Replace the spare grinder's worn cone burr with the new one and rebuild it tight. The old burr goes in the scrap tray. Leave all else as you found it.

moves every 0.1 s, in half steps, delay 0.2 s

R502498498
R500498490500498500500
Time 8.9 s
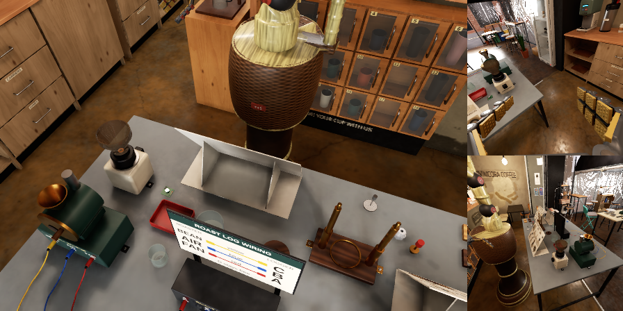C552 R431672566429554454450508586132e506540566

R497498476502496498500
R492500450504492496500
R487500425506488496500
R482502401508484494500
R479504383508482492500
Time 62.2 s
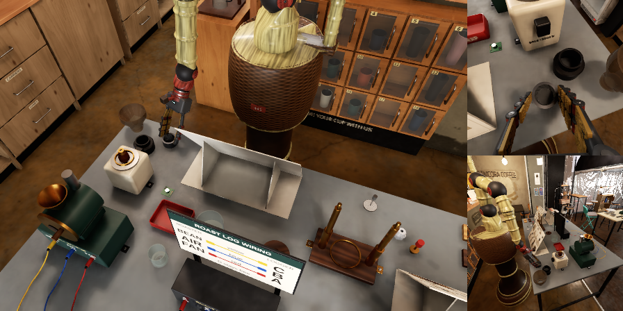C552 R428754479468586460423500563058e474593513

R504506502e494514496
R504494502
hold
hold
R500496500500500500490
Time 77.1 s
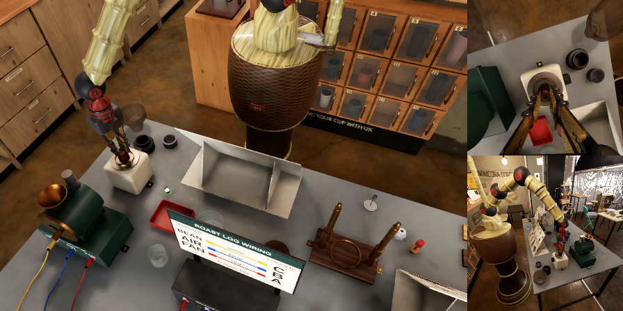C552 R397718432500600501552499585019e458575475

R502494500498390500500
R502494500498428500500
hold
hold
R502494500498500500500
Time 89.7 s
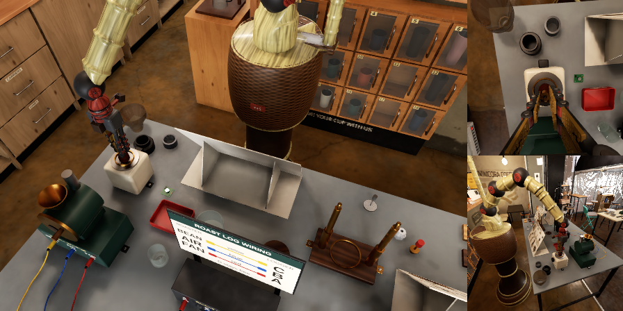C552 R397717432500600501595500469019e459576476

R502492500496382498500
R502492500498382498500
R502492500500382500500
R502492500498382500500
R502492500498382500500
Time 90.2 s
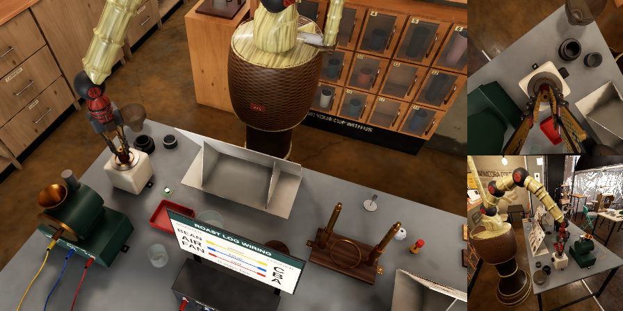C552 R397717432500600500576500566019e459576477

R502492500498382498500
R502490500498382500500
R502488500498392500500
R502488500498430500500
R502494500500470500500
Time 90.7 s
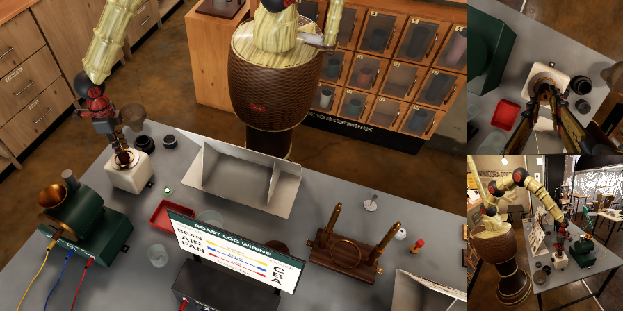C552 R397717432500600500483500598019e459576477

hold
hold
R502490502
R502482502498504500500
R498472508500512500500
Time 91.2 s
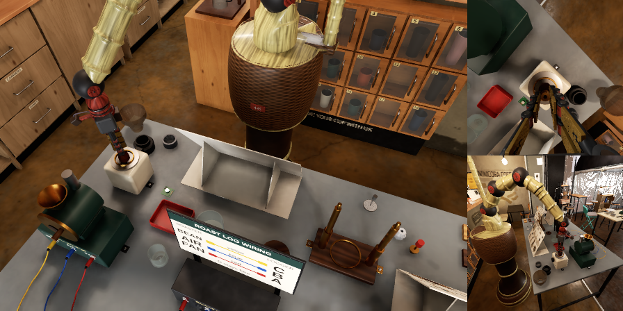C552 R397716432500600501462500592019e459576477

R495468518500526500500
R486470533500550500500
R478476547500572500500
R467488561502592500500
R463496566502604500500
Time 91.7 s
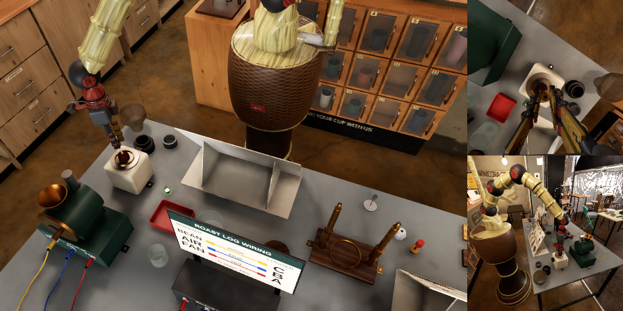C552 R395710436500600500486500599019e460572480

R463508568502610502500
R465516564502612502500
R469530561504614502500
R471540557502614500500
R474552553502612500500
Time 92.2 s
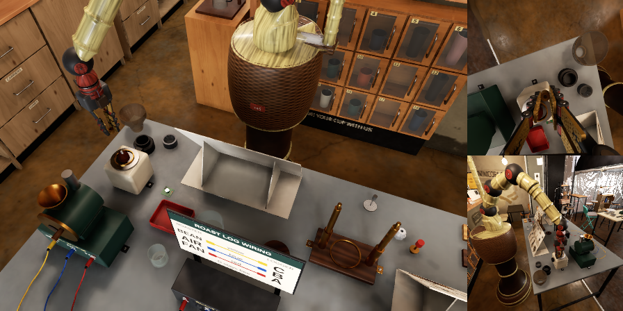C552 R385712452500600500571500571019e455572488

R474558549502612502500
R480566543502614502500
R482568535502614502500
R489574524502614502500
R495580516502610502500
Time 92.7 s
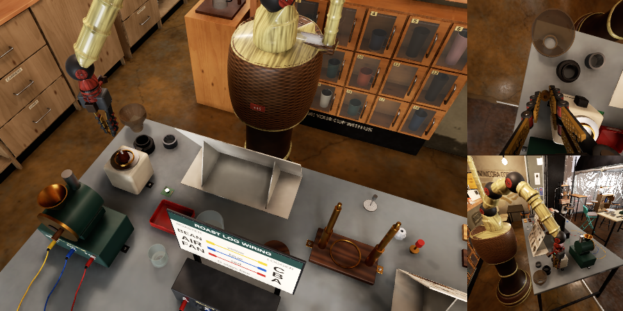C552 R378727465501600500598499479019e446583493

R502584510502600502500
R502578506502584502500
R504568504500562502500
R502554504500540502500
R502538502500520502500
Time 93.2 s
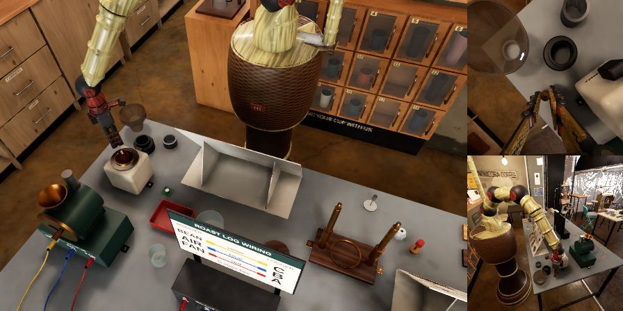C552 R376748468501600501548500412019e439598493

R504522500
R504508500
hold
hold
hold
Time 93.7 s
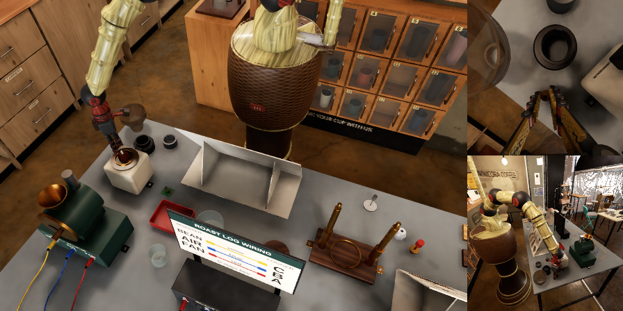C552 R376756468500600500536500407019e437606492

hold
R502498500
R502502500
R504506502
R504506502
R504506502
R502496502
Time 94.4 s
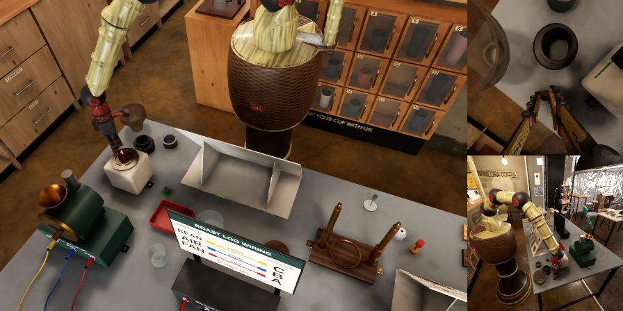C552 R376757468500600500536500407019e437607492

hold
hold
R504496500
hold
hold
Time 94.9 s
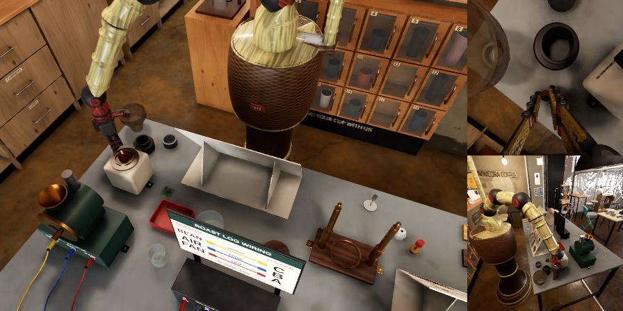C552 R376758468500600500536500407019e437607492

R502496500500500500515
hold
hold
hold
hold
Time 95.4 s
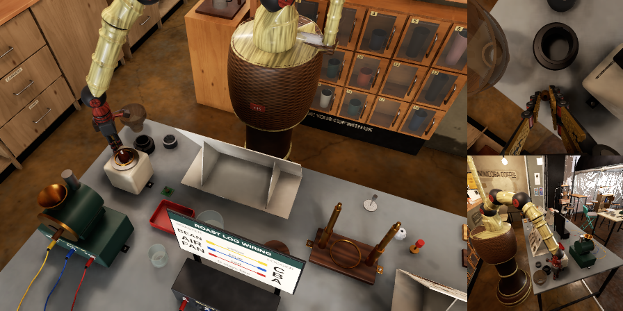C552 R376758468500600500536500407019e437607492

hold
hold
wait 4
R504494502
R504484502
R502472502
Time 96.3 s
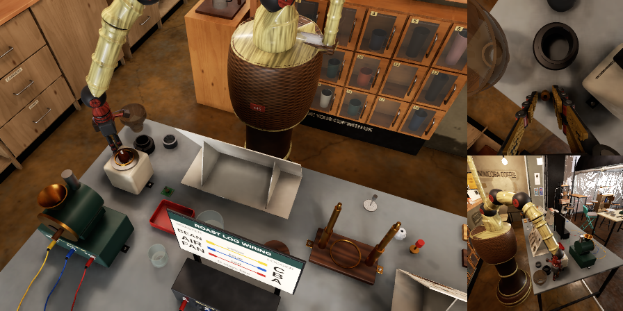C552 R376758468500600500536500407034e437607492

R500450500
R502428500500500500515
R502404500500498500500
R502388500
R500374500500496500500
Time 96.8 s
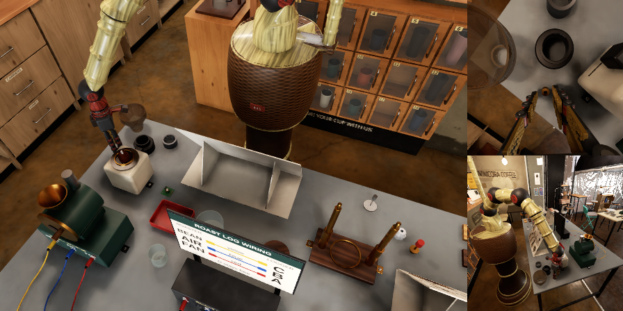C552 R376749468500600500536500407034e439600493

R502368498500494500500
R506370490500492500500
R515378479500490498500
R528394459500486498500
R539416440500482498500
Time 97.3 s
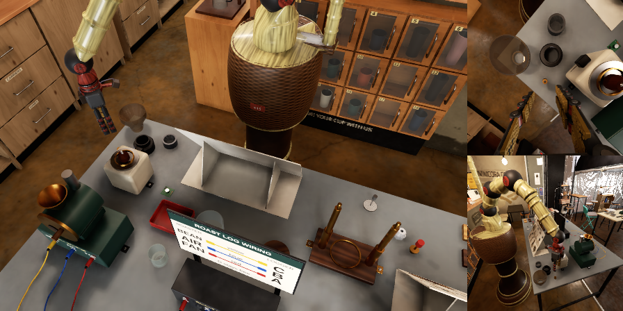C552 R376720467499600500540500409049e448578496

R552450420502478498500
R558482409500476498500
R562518405500476498500
R558538409500476498500
R549550426500480500500
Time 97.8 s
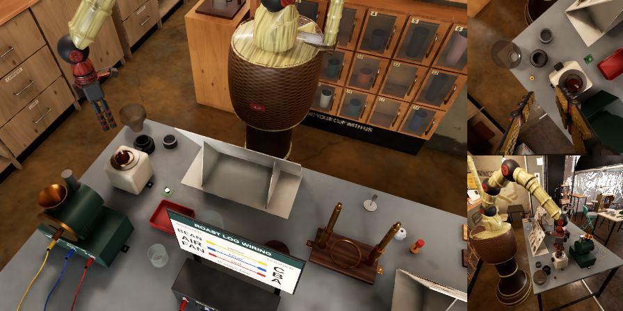C552 R386703451499600500555500416049e458568489

R539550444498484500500
R525550469
R515546487498496500500
R506542496
R504534498
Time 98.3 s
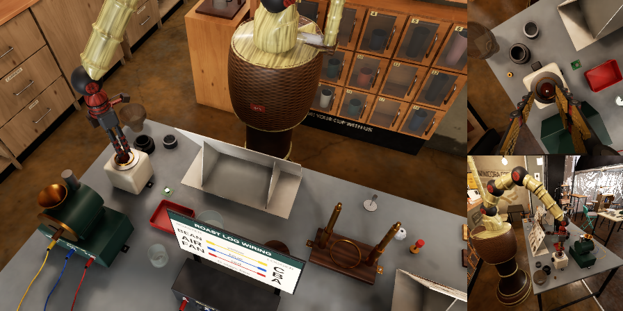C552 R397715433500600501567500426049e460575478

R502522500
R504514502500500500480
hold
hold
hold
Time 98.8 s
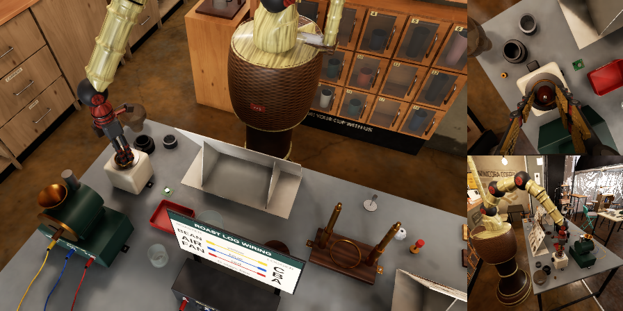C552 R397724432500600500568500426049e458581476

hold
hold
hold
hold
hold
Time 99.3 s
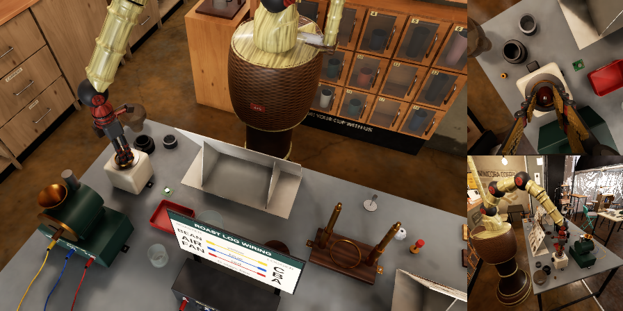C552 R397724432500600501568500426037e458581476

hold
R502490500
R502480500
R502462500
R504448500
R506438494498498502500
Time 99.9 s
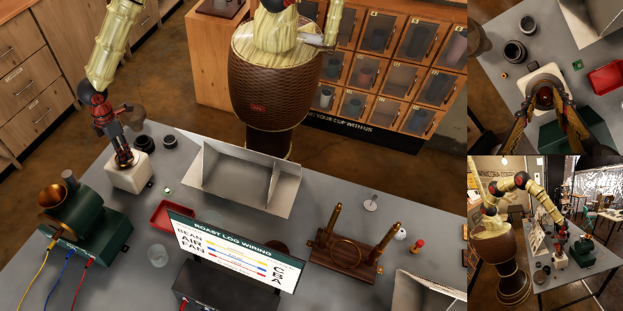C552 R397722432501600501567500426036e458580476

R515438487498496500500
R533446469500490500500
R552462448500484500500
R571486433500480500500
R582504422500476500500
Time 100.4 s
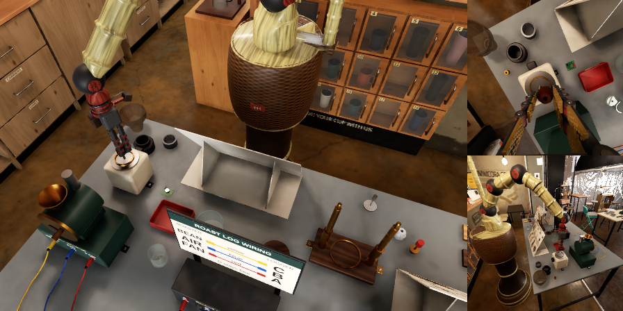C552 R401709428500600500571500430036e463572477

R586526418500474498500
R584542420500474498500
R582560424498474500500
R577572427498474500500
R573582435498476500500
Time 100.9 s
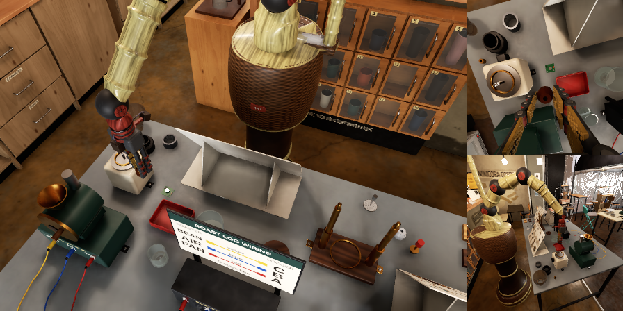C552 R421715408500600501584501446036e472574465

R565588441498478500500
R554586452498482500500
R542578464498486500500
R525558479498492500500
R515540489498494500500
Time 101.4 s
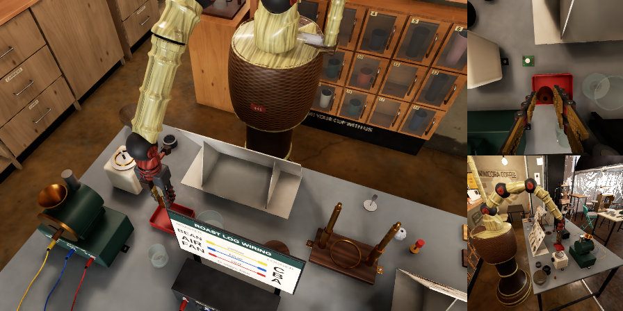C552 R437737392500600501593500463036e477589451

R504516496
R502504502498500500500
hold
hold
R502496502
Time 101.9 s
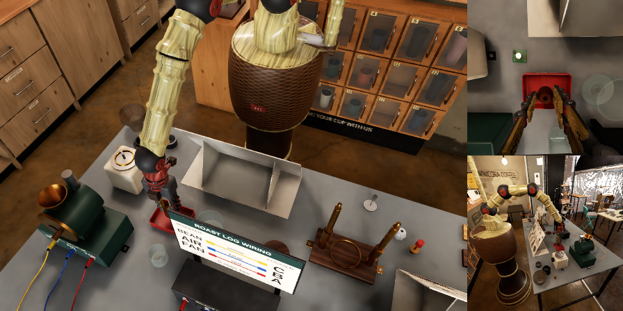C552 R440745389500600500594500466036e478597447

R502498502
R502502502
R502510502
R502520502
R502526502
R502528502
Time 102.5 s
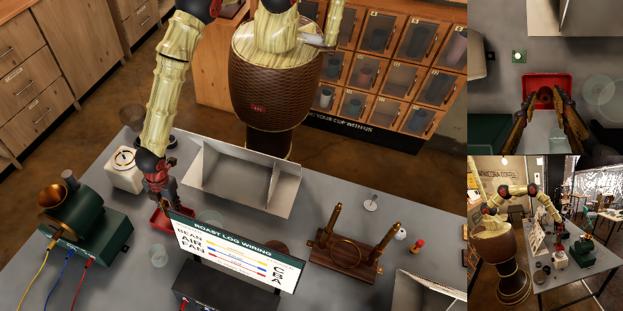C552 R440746389500600500594500466036e478598446

R500522502
R502514502
R502506502
R502500502
hold
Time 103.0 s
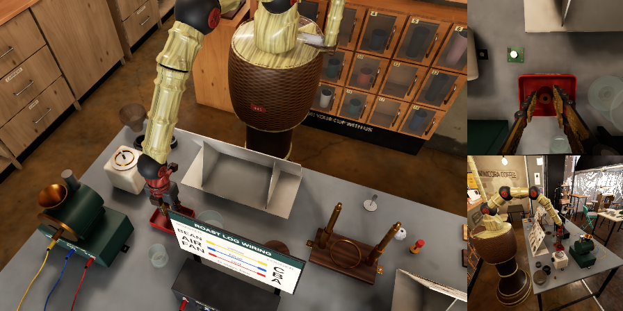C552 R440753389500600500594500466036e477603445

hold
hold
hold
R500494502
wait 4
R502498502
R502502502
R502506502
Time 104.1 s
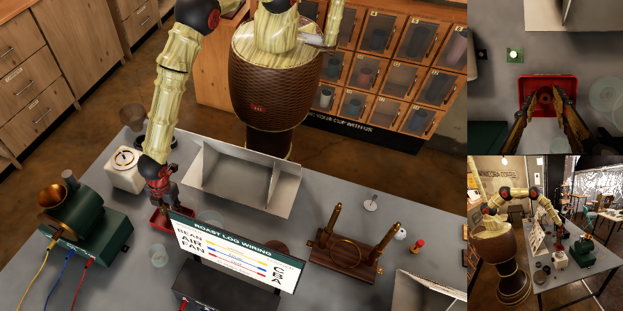C552 R439754389500600500594500466036e476604445

R502508502
R502508502
R502496502
hold
hold
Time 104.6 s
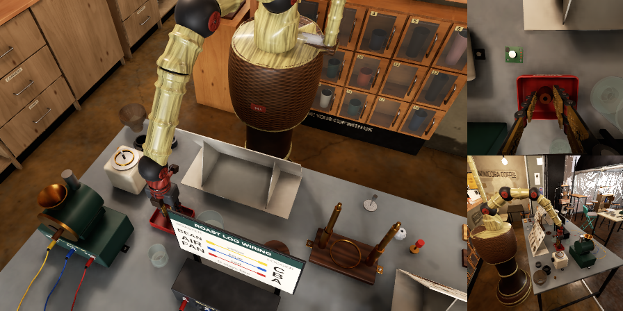C552 R439755389500600500594500466036e476605444

hold
hold
hold
R502496502500500500513
hold
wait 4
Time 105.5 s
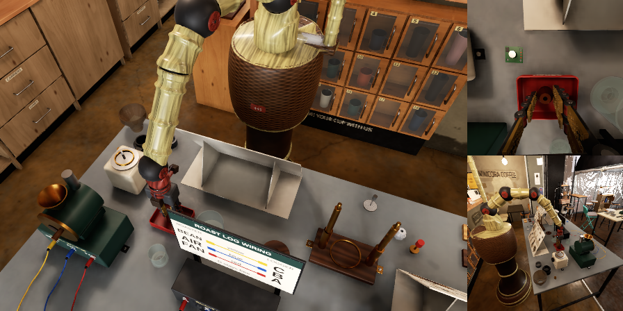C552 R439755389500600500594500466036e476605445

hold
hold
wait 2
R502486502
R502472502
R506448502498500500500
